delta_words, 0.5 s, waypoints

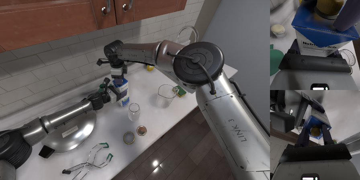R -88 403 414, 0 100 -1, 8 1 100, 41. L -90 497 413, 69 26 67, 70 0 -72, 67. Base. Head -15 50. Camera 664, 0 77 64, 100 0 0

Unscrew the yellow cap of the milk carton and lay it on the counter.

R up 1 away 1 close 23 L up 2 away 1 tipaway 0 close 3 B500500500
